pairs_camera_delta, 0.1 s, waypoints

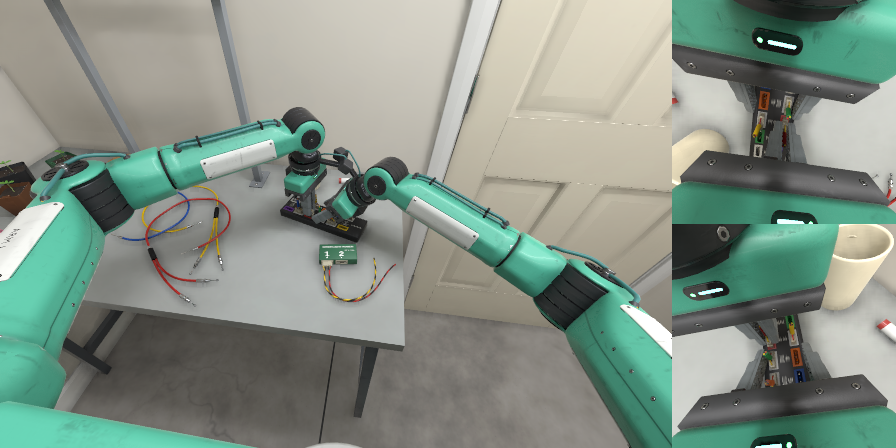R -31 -33 733, -63 28 72, 44 -64 63, 52. L -67 -38 723, -1 70 71, -44 64 -63, 6. Camera 530, 0 -71 -71

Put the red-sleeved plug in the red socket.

R: position x=+0 y=+7 z=+6 rotation rx=-0.7 ry=+1.0 rz=-0.9 | L: position x=+0 y=+6 z=+7 rotation rx=-0.5 ry=-0.2 rz=-0.2 grip=-6
